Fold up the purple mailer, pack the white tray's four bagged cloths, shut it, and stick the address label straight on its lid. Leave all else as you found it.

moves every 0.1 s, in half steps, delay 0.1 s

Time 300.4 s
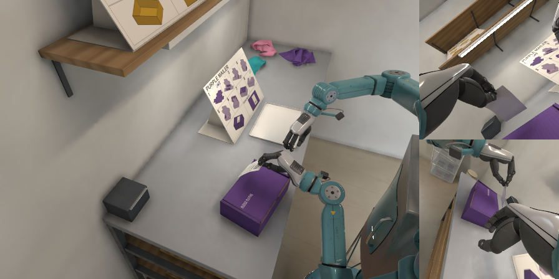C543 R579687445495600496416493445030t515524624i521569625m504569625e670642478 L542670409432554549544584468000t515459623i521450625m503449625e580696310

hold
hold
hold
R487500494500498500500 L507520495502498497500
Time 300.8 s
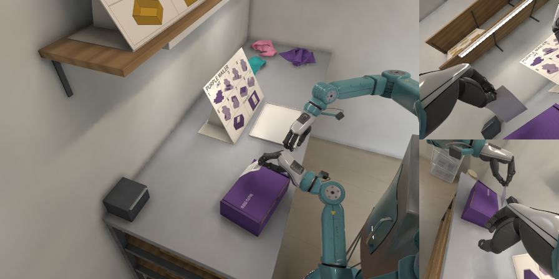C543 R579687445495600496416493445030t515524624i521569625m504569625e670642478 L542670409432554550544584468000t515459623i521450625m503449625e579696310

R470500489500496500500 L509540492507498495500
R452500483501494498500 L506540492
R441500479501492498500 L505528494
R435500476501490498500 L509526492
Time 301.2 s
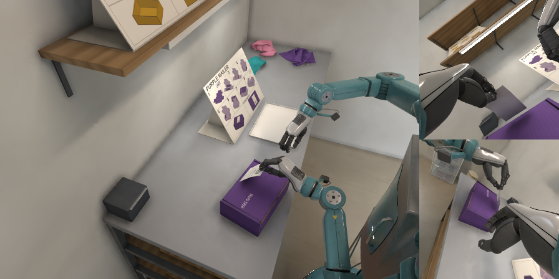C543 R573687443495600496418494443030t515524624i521569625m504569625e663644478 L544676408433554551546584471000t515459623i521450625m503449625e583697307

R435502476503490500500 L517526488
R435502476503490500500 L521530486
R435500476502490501500 L520532488
R436500475500490500500 L516534490e508502481
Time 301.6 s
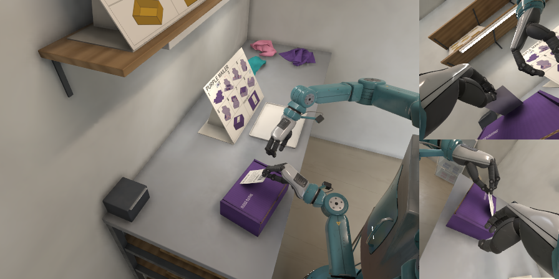C543 R559687438497600497422495437030t515524624i521569625m504569625e646647475 L547682405433554551546584471000t515459623i521450625m503449625e586698303

R435502472501492498500 L513532490e505500484
R440504466503492500500 L509528492e506500487
R445506459503490500500 L507522495e505502491
R452510452503490500500 L505518497e504502495
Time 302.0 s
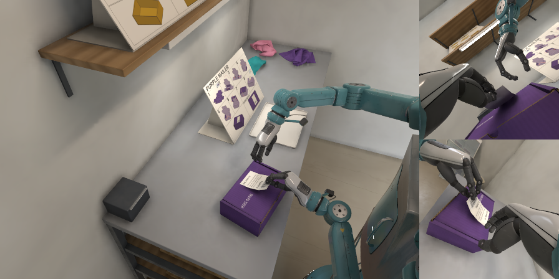C543 R545688432498600497427497432030t515524624i521569625m504569625e631648469 L550689403433554551546584471000t515459623i521450625m503449625e587698299

R458512447503490500500 L504514498e504500495
R465514444501492498500 L501508498e501500498
R470516448501492498500
R479526463
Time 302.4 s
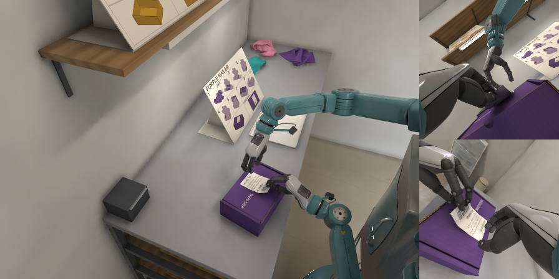C543 R536690421499600499432499426030t515524624i521569625m504569625e619649460 L550692403433554550546584471000t515459623i521450625m503449625e588698298

R489534481 L500500500
R497534495
R498526499 Lt504475488i497522488m502511494
R501518498
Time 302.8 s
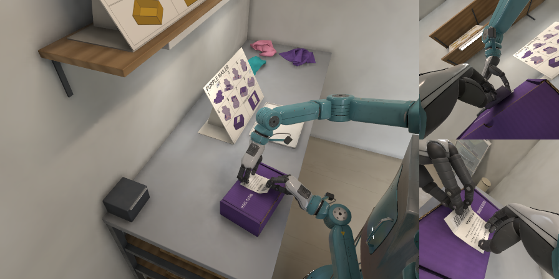C543 R533696416500600499434499425031t515524624i521569625m504569625e615651456 L550692403433554550546584471000t515459623i521450625m503449625e588698298

hold
Rt500505500i500498500m500499500
Rt501509498i500495499m500498499
Rt501512498i500494499m500497499 Lt502481492i498517492m500508496
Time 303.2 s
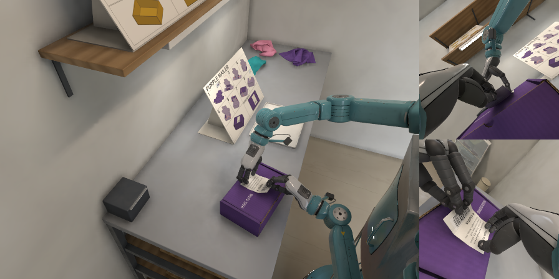C543 R533696415499600500434499425031t515523624i521569625m504569625e615651456 L550692403433554550546584471000t515459623i521450625m505449625e588698298

R502516501t501511498 Lt501493498i499506498m500503499
Rt501508499i500499500 Lt500501500i500499500m500499500
Rt500504499 Lt500501500i500499500m500499500
Rt500501501i500502501m500500501 Lt500502500i500498500m500498500
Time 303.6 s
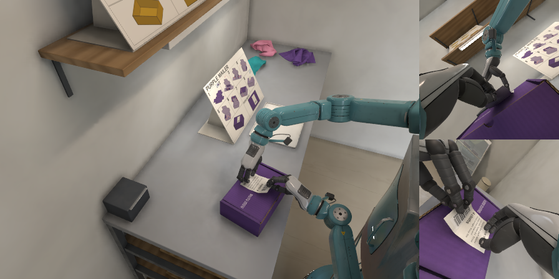C543 R533697416500600500434500425021t516529623i521563624m504566624e615652456 L550692403433554550546584471000t515460623i521449626m505448625e588698298

Rt500499501i500503501 Lt500502500i500498500m500498500
Rt500498501i500504501m500502501 Lt500506500i500493500m500494500
Rm500503501 Lt501509500i500492500m500493500
Rt499497501 Lt501509501i500493500m499494500
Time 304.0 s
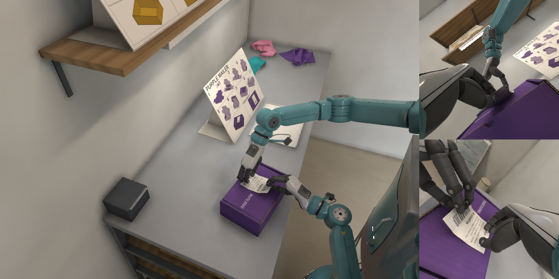C543 R533697415499600500434499425021t516529623i521565625m504566624e615652456 L551692403433554550546584471002t515463623i521446626m505445625e588698298

Ri500503501 Lt501507501
L500500500t501505501
Rt499497501 L505498494497506498500
L512496484494514498500t501501500
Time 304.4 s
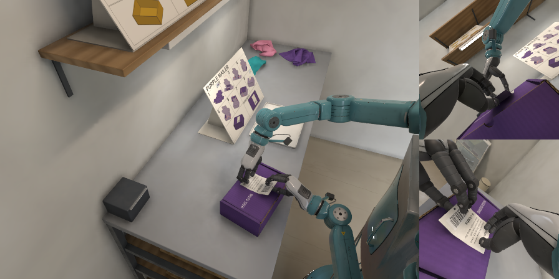C543 R533696415499600499434499425023t516529623i521566625m504567625e615652456 L551692402433555551546584470019t515473624i521439626m504439625e588698297

L515490468491522495500t500499500
L506486454486528492500t500496500
L481484440481528488500t499495500e430460414
L460480431481524485500e411440409
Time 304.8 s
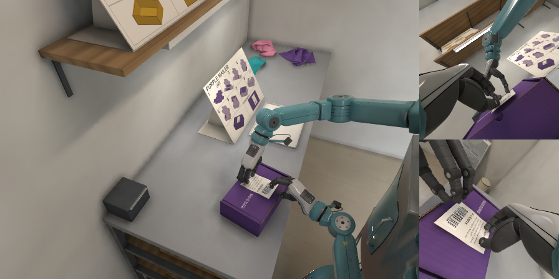C543 R533696415499600499434499425023t516529624i521566625m504567625e615652456 L553690395445562556543578455017t516471625i521439626m504439625e578693283

L450480428480524484500e404418409
Ri500503500 L449480429478524483500t500499500e407398408
L448482434477524484500e413384416
L445484441477522484500e427374427
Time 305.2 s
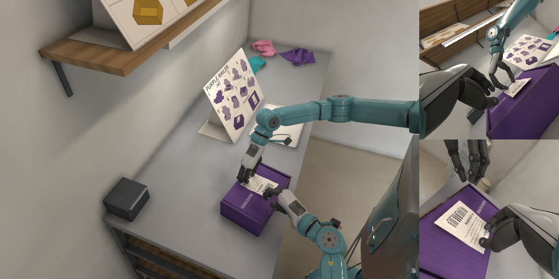C543 R533696415499600499434499425023t516529624i521566625m504567625e615651456 L545686381461574554542567439014t515468625i521439626m504439625e563679268

L442486444474522485500e445372441
Rt499496501 L443486450473522486500e459378452
L443488453474522487500
L442488454474522487500
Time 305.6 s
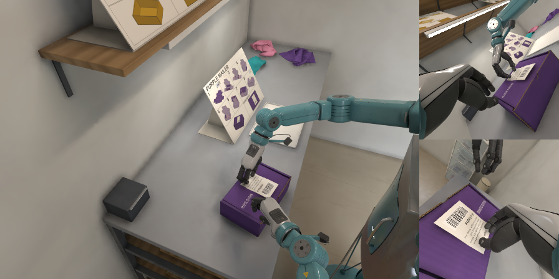C543 R533696415499600499434499425024t516529624i521568625m504567625e615651456 L533683368477587544535550421014t515468625i521439626m504439625e550652255

L443488455474520487500
L445486459476520489500
L455488467482518491500
L469492475486514492500
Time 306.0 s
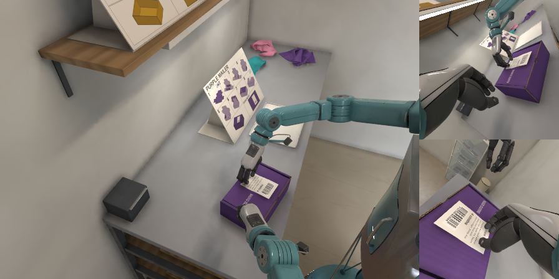C543 R533696415499600499434499425025t516528624i521568625m504567625e615651456 L520680357491595529524530408014t515468625i521439626m504439625e547635252

L483498486491510495500
hold
hold
hold
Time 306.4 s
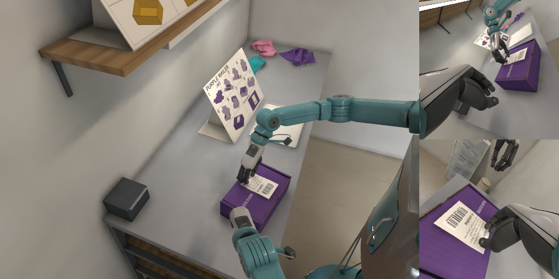C543 R533696415499600499434499425025t516528624i521568625m504567625e615651456 L517679355495597524519525405014t515468625i521439626m504439625e546635252

hold
hold
L499502502
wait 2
R503504502
R506494499
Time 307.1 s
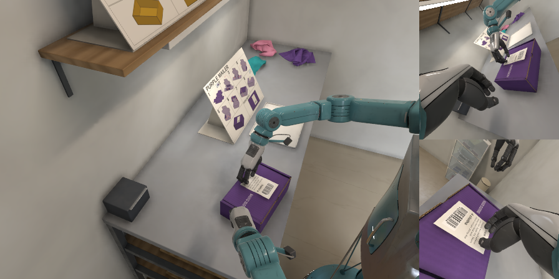C543 R533696415499600499434499425025t516528624i521569625m504567625e615651456 L517680355495597524519525405014t515468625i521439626m504439625e546635252

R524494486e515496517
R539496473t500499500m500501500
R533510478t500499500
R513518490
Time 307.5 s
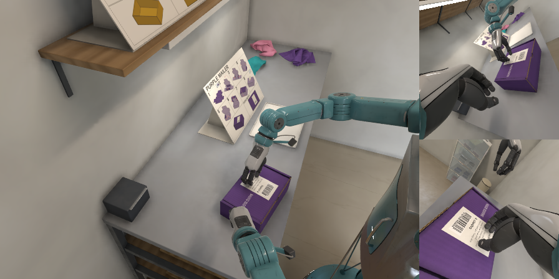C543 R538696411499600500434499425029t515525624i521569625m504569625e619652459 L517679355495597524519525405014t515468625i521439626m504439625e546635252

R504512498
R500500500500500500500
hold
hold
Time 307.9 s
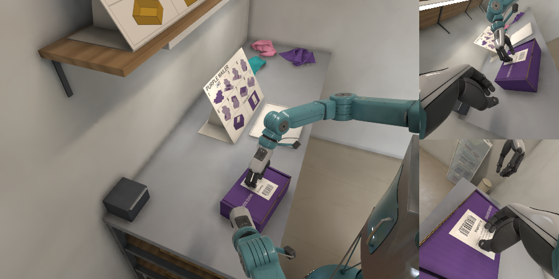C543 R539696411499600500434499425030t515525624i521569625m504569625e619652459 L517680355495597524520525405014t515468625i521439626m504439625e546635252

L500498500
hold
Rt500499500i500501500m500501500 L500500500
R503500500t500498500i500502500m500502500
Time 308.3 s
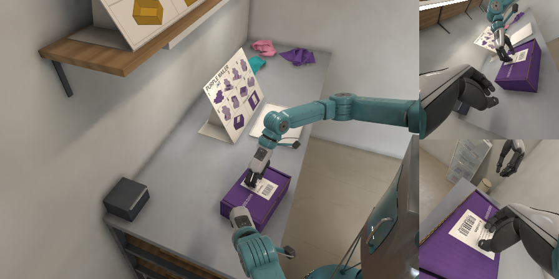C543 R539696411499600499434499425030t515524624i521569625m504569625e619652459 L517679355495597524519525405014t515468625i521439626m504439625e546635252

R508496496t500497500m500502500
R520496485t500498500
R533498475498498499500
R529508479
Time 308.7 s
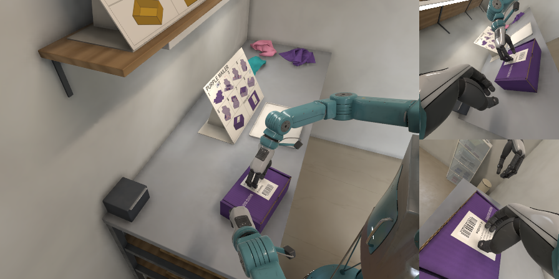C543 R541696409499600499434499425034t515522624i521571625m504571625e620652460 L517679355495597524519525405014t515468625i521439626m504439625e546635252

R516518490
R505510497
R503498500501500498500t501501500
R516496490t502501500
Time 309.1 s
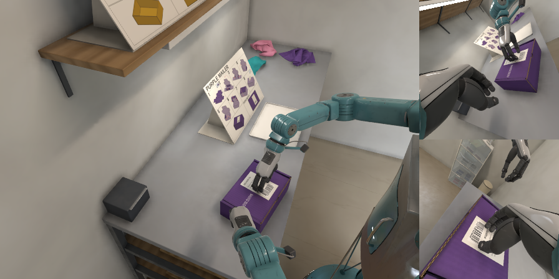C543 R545697406499600499434499425034t513522624i521571625m504571625e622653461 L517679355495597524519525405014t515468625i521439626m504439625e546635252

R535496474
R535506474t501500500
R518516486
R505516497
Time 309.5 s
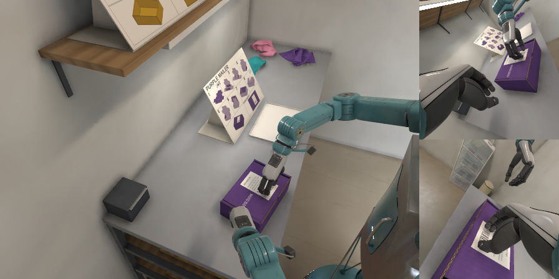C543 R550697403499600500434499425034t515522624i521571625m504571625e624654462 L517679355495597524519525405014t515468625i521439626m504439625e546635252

hold
R502502501
R502486501
R505460509499504502500
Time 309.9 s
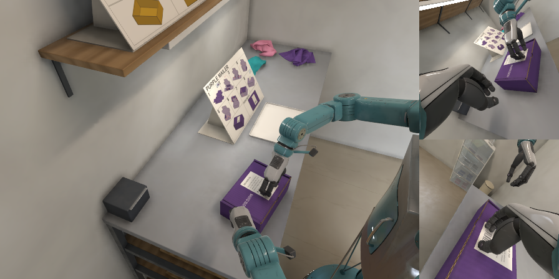C543 R551697402500600500434499425034t515522624i521571625m504571625e624655462 L517679355495597524520525405014t515468625i521439626m504439625e546635252

R510434520499508502500
R522440543499514502500e533466536
R534462567498522503500
R541478581498528503500
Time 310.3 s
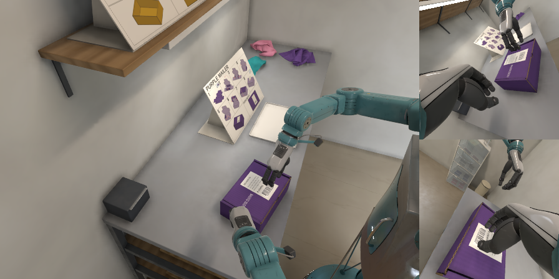C543 R554685409498600499428498430034t515522624i521571625m504571625e632648469 L517679355495597524519525405014t515468625i521439626m504439625e546635252

R544484583496530502500
R544486580496528502500
R544486580498528503500
R542486582498528503500
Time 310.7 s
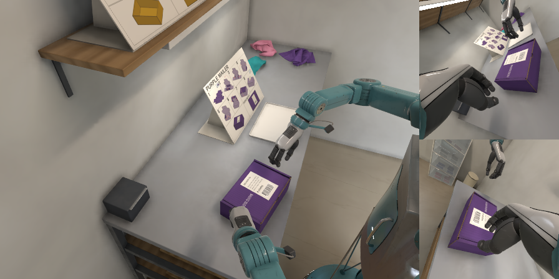C543 R564682426495600497415494448034t515522624i521571625m504571625e651646476 L517679355495597524519525405014t515468625i521439626m504439625e546635252

R542486582498528503500
R537488570499524502500
R528490552499518502500
R516496531500510500500
